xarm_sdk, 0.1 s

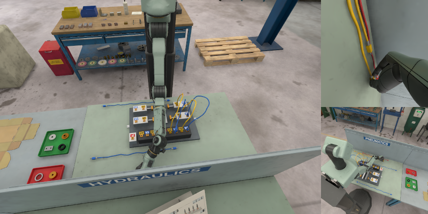R 819 -109 16, 10 -74 -67, 99 11 4, 0, tips 18 43 148, 22 69 150, 8 52 83, -14 49 73. Base. Camera 1076 64 1033, -62 -4 -79, -5 100 -1
arm.set_servo_cartesian([819.2, -109.4, 16.5, 176.7, 48.1, 93.7])
arm.set_gripper_position(0)
arm.move_thumb(17.9, 42.9, 147.8)
arm.move_index(21.5, 68.9, 149.9)
arm.move_middle(8.4, 52.1, 82.6)
arm.move_ring(-13.5, 48.8, 73.4)
base.move(0.0, 0.0, 0.0)

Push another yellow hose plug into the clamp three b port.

arm.set_servo_cartesian([819.4, -109.5, 16.3, 176.8, 48.1, 93.7])
arm.move_thumb(23.9, 66.9, 138.8)
arm.move_index(26.5, 43.9, 138.9)
arm.move_middle(8.4, 52.1, 78.6)
arm.move_ring(-13.5, 49.8, 70.4)
base.move(0.1, 0.0, 0.0)
